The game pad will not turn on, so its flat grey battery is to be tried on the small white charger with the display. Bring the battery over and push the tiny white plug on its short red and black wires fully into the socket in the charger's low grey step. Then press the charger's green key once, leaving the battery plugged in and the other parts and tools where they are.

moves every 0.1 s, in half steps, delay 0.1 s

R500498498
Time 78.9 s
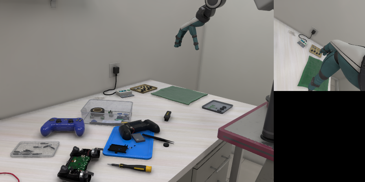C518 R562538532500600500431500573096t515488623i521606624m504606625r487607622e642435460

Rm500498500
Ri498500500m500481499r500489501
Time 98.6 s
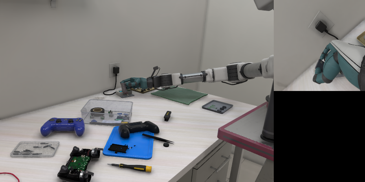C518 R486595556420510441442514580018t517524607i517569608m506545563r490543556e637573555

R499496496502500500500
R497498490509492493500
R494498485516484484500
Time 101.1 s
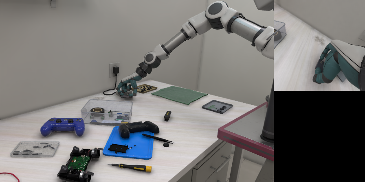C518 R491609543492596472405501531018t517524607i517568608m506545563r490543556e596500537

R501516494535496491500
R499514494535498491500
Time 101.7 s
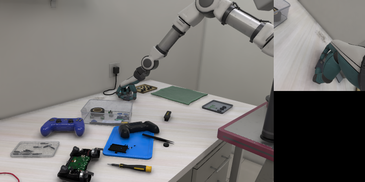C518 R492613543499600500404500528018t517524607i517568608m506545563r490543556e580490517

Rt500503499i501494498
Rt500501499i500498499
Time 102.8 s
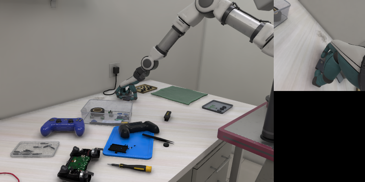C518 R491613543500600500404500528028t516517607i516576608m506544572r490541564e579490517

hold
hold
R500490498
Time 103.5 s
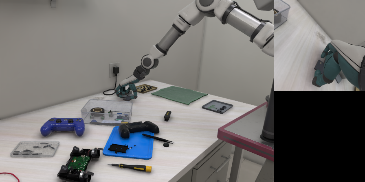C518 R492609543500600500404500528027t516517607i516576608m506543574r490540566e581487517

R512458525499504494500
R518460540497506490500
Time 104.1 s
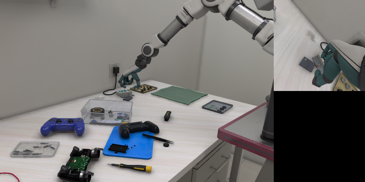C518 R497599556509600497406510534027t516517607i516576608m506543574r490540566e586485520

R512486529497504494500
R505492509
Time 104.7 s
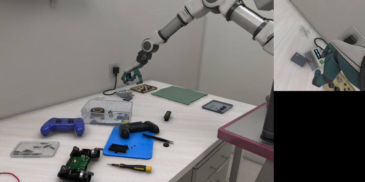C518 R499597561512599495407513535027t516517607i516576608m506543574r490540566e588485521

Rt514507503i500507502m500500506r500500501
Rt539525501i501527509m499510531r500499516
Rt550546490i505551500m497553551r497525548
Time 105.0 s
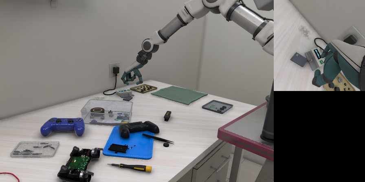C518 R499597561512599495407513535026t524520609i516580610m506543578r490540567e588485521

Rt539560475i509552490m498597529r494577547
Rt508561467i508535484m500598495r493598518
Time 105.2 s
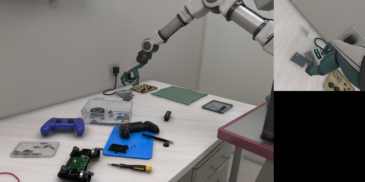C518 R499597561512599495407513535030t562548605i518616614m504571621r489548602e588485521

Rt492544473i506516488m501560476r496576487
Rt487524485i503505495m501512492r499533482
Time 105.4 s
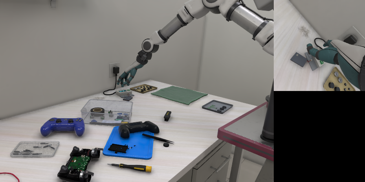C518 R499597561512599495407513535037t570588583i524637603m504642612r483623615e588485521

R502496498500500498500t493505498i498491509m500493506r500510491
Rt494486511i492462525m499454520r500483510
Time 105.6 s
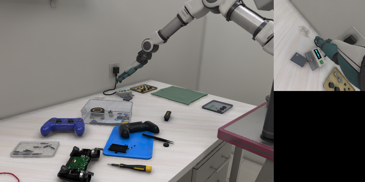C518 R499597561512599495407513535027t562602574i526640600m504647608r483640603e587485521

R500496498t487470515i491431527m500413500r503430513
Rt476458509i495424514m502411467r507404480
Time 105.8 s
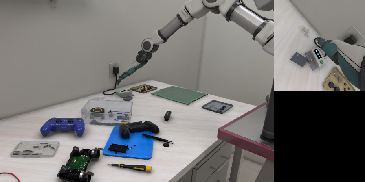C518 R499597561513599495408514535017t559599579i522628611m504634617r483637605e587485521

Rt467457495i499444501m502443453r507425454
Rt477471494i501470495m502482468r504469453
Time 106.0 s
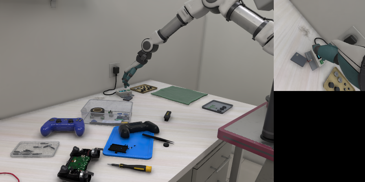C518 R499597561513599495408514535000t541568588i516566628m505552599r488554603e587486521

Rt486483494i500491498
Rt495496497i501496499m500499494r500500492
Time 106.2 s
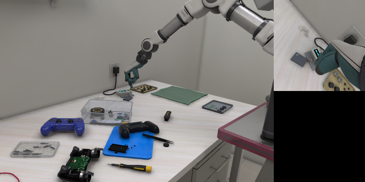C518 R499597561513599495408514535000t526548583i517550625m506544580r490540571e587486521

R500498498t498498498i500501500m500500495
R495502497t498498499i500498500m500500496
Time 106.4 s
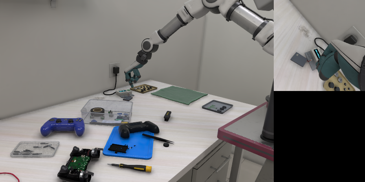C518 R499597561513599495408514535000t523546581i517549625m506544577r490540567e587486521

R487508494
R478518491502500500500
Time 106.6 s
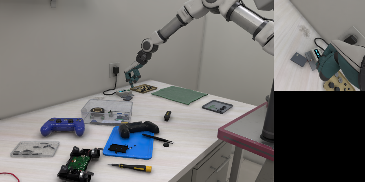C518 R499598561513599495408514535000t522544580i517548625m506544575r490540566e586487521

R472526490
R475528492i500499500
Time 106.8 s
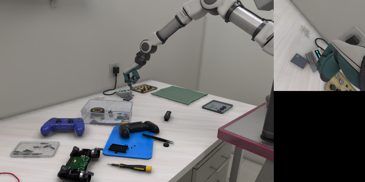C518 R497600561513599495408514535000t521544580i517548624m506544574r490540566e585488521

R481528495
R489522496i500500501
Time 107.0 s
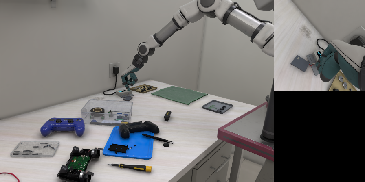C518 R494604560513599495408514535000t521544580i517548624m506544574r490540566e581492520

R495518497
R500510498
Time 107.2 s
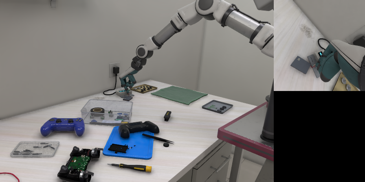C518 R493606560513599495408514535000t521544580i517547624m506544574r490540566e580494520

R500510498
R502512498
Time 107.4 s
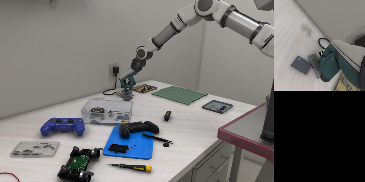C518 R492607560513599495408514535000t521544580i518546624m506544574r490540566e580494520

R504514497
Rt500501500
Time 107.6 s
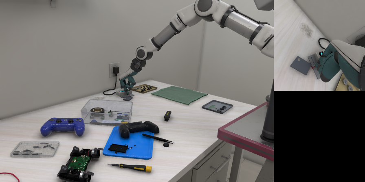C518 R492607560513599496408513536000t521543580i518544623m506544574r490540566e580494521

R505516495i499504501
hold
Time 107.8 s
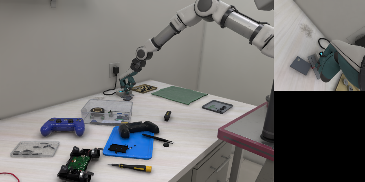C518 R492607560513599496407513536000t521543580i518543623m506544574r490540566e580495521

hold
R505514495i499506502
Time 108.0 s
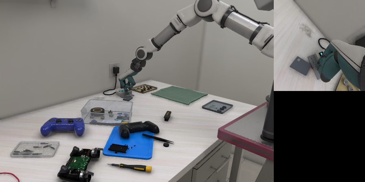C518 R492607560512599495407513536000t521543581i518543623m506544574r490540566e580495521

Ri499507502
hold
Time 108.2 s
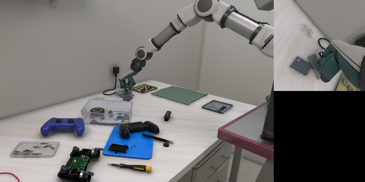C518 R492607560513599495408513536000t521543581i518543623m506544574r490540566e580495521

R505516495i498508503
R505518495i498509503
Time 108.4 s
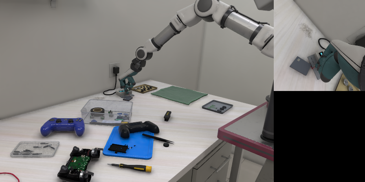C518 R492607560513599495408513536000t521543581i518542623m506544574r490540566e580495521

R507520495
R507522495i498511503
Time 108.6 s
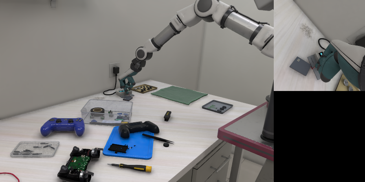C518 R492607560512599495407513536000t521543580i518542622m506544574r490540566e580495521

Ri498512504
hold
Ri498513504
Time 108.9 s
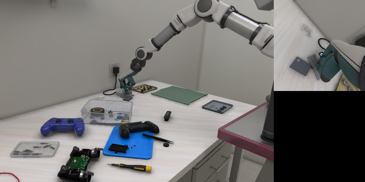C518 R491607560512599495407513536000t521543580i518542622m506544574r490540566e580495521

Ri497516505
hold
R509518495i497517505
R509514493i496520505
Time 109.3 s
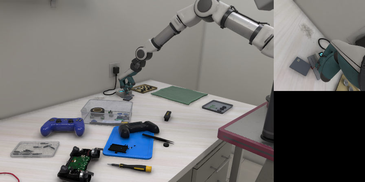C518 R492607560512599495407513536000t521544580i518543623m506544574r490540566e580495521

R509506493i496521505
R509496493
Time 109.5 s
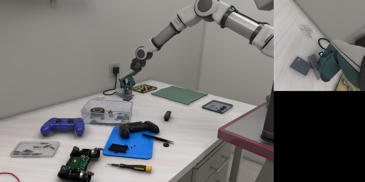C518 R492607560513599495408514535000t521544580i518546624m506544574r490540566e580494521

R506482497i497519504
R505470503
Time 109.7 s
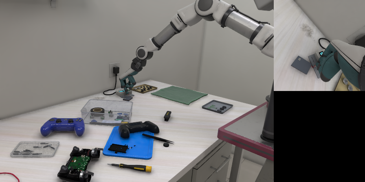C518 R493606559513599495408514535000t521544580i516556627m506544574r490540566e580493520

R503464520i499507501
R503468536i499500500
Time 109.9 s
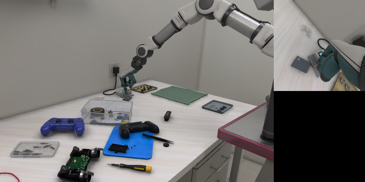C518 R493604560513599495408514535000t521544580i515559627m506544574r490540566e581492520

R505484546i501492498
R502500540i502491498
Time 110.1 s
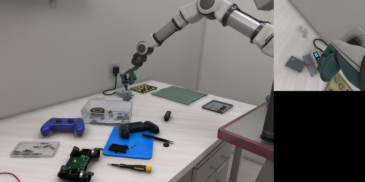C518 R493601566513599495408514535000t521544580i516557627m506544574r490540566e583493523

R502510530i501492498
R502514514i501495499
